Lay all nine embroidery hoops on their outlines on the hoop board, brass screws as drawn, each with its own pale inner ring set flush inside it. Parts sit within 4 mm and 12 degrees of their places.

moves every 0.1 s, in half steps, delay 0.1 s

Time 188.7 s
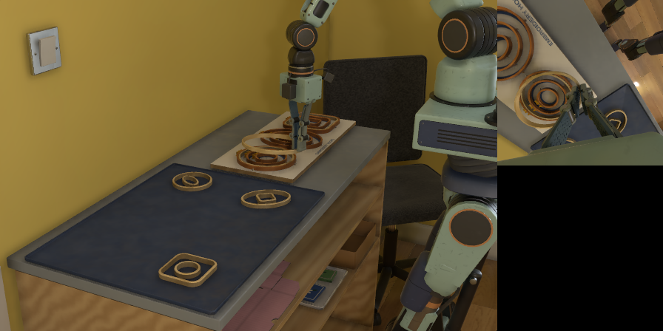C522 R536651664501600498566498425005e586509669

R534500605e553516548
R535502604
R533506599
R530508591
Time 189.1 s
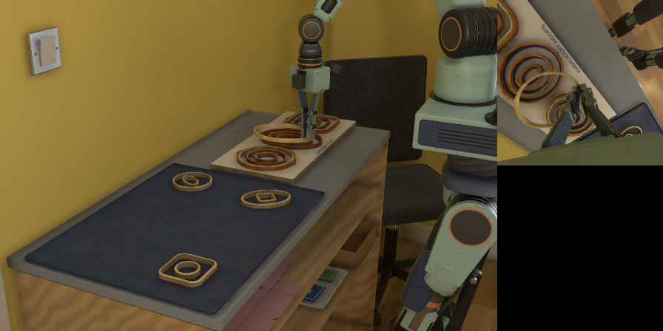C522 R543652686501600498566498425005e598513679

R524514574
R520522557501500497500
R511524534
R504522516
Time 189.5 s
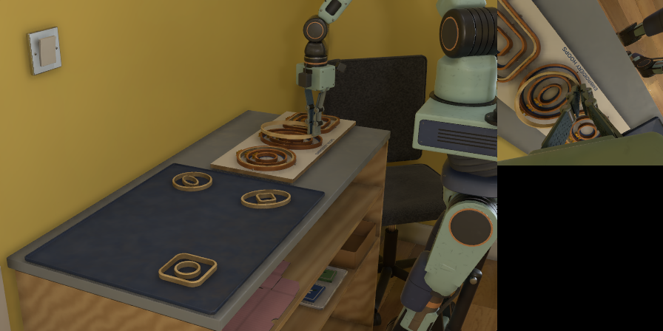C522 R547656699502600497566497425005e601519684

R501512504
hold
hold
hold
hold
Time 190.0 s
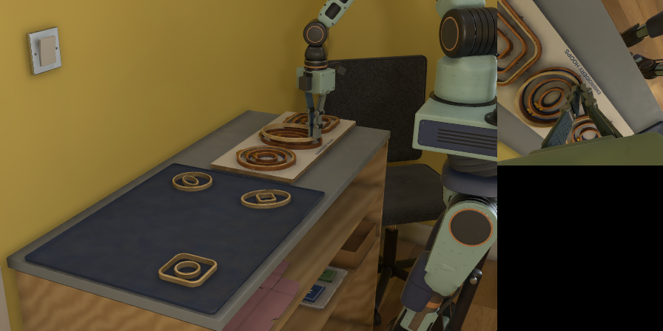C522 R547658699502600498566497425005e600520685

R502506499501500502500
R502510499
R502512499
R502512499
R500510500
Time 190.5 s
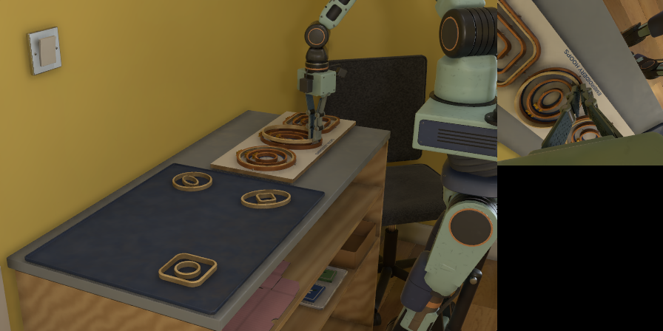C522 R548660699501600498566498425005e600521685

R500508500
R500506500
hold
hold
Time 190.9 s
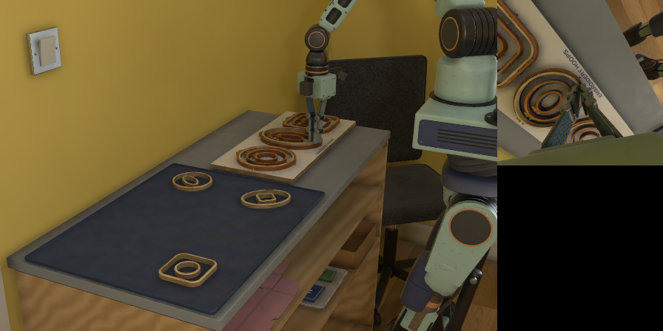C522 R548661699501600498566498425005e599522686

R500500500500502500510
R500500500500502500506
hold
hold
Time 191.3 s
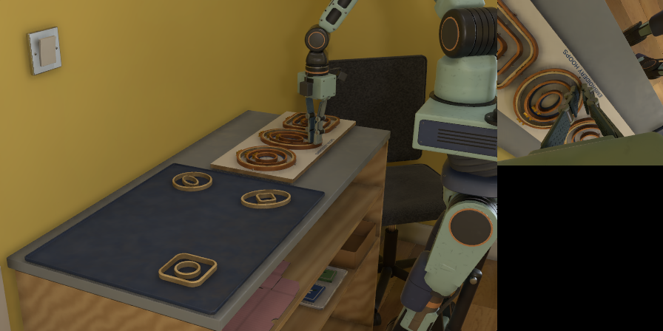C522 R548661699501600498565498424013e599522686

hold
hold
R500488500
R499474496500498500500
R494462479500492500500
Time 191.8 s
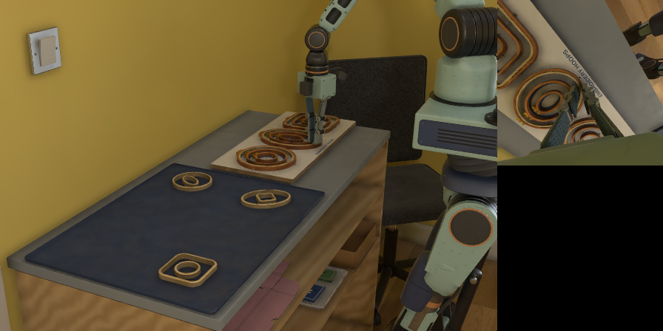C522 R548660699501600498565498424012e600520684

R487460456498486501504
R480468431500478500500e496470474
R476482409500472500500
R472492399500470500500
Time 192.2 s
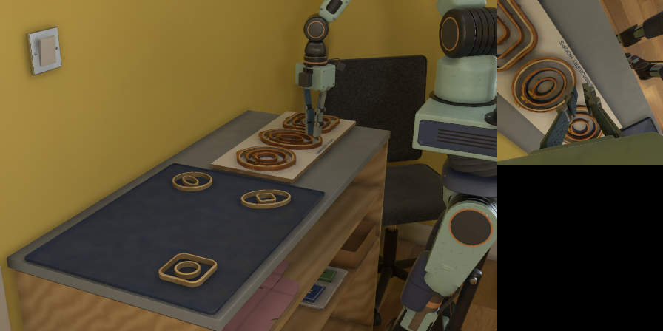C522 R545652687501600499575499433016e598513679

R470496400500470500500
R472498399498470501500
R472500397498468501500
R472500397499468503500
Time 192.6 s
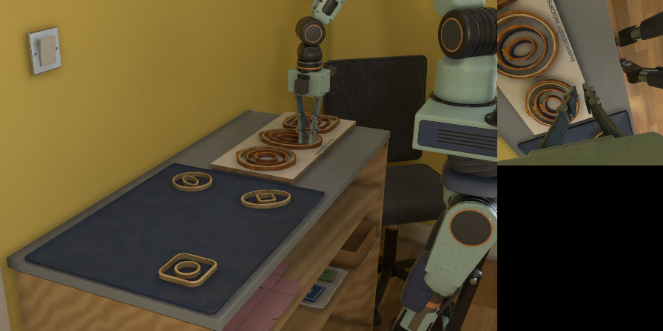C522 R539651665501600499588499452016e589510671

R472500397500468500500
R473500401500470500500e454502470
R470502400500470500500
R472502399498470501500
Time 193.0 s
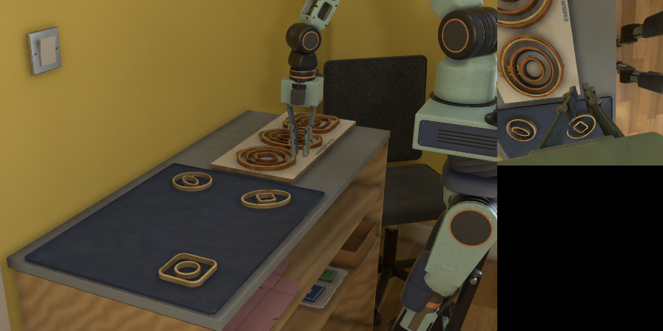C522 R533651644500600500597500474016e578510663

R472504399498470501500
R476512409500472500500
R478522421500476500500
R484532442498482501500
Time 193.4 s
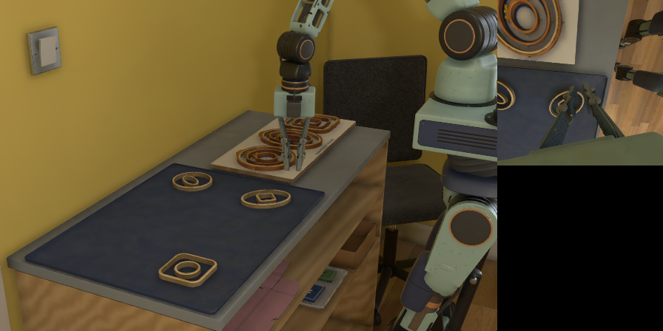C522 R528653623501600500600499495016e567513655

R490536463499488503500
R495532482
R497522493500498500500e485518501
hold
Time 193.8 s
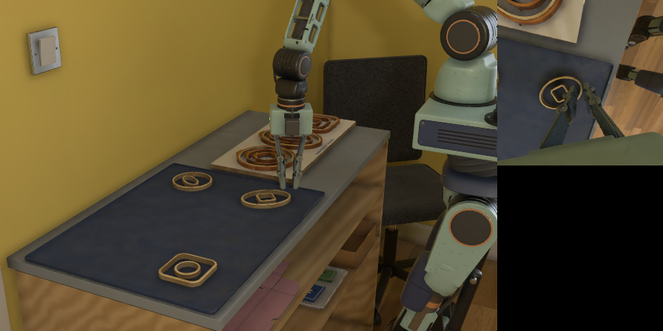C522 R526660616500600500600500503016e560518652

R500502500
hold
hold
hold
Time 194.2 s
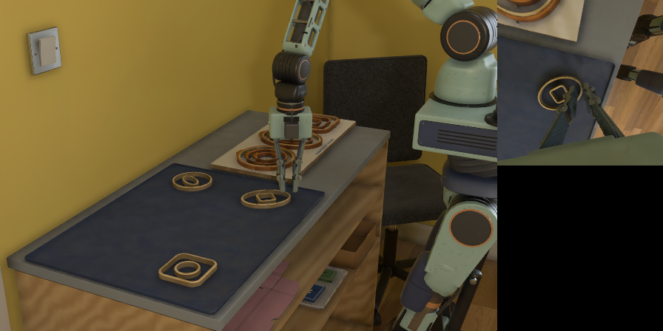C522 R526661616500600500600500503016e560519652

R503508501
R504516500
R502518499
R500516500
R501512502
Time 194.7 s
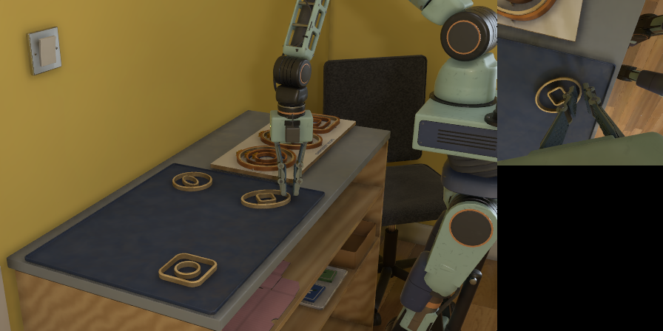C522 R526664616500600500600500503016e558521652

R500508500
R499504498
hold
hold
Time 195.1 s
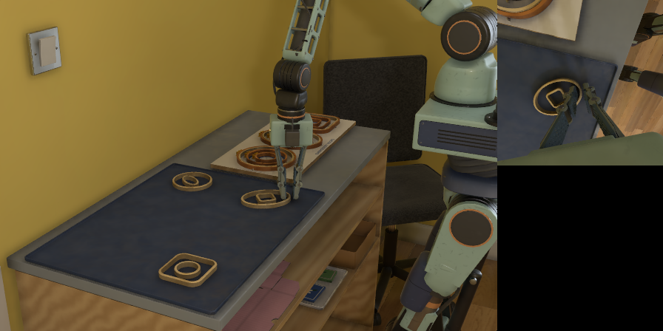C522 R526666616500600500600500503016e557521651

R500500500500500500484
hold
hold
hold
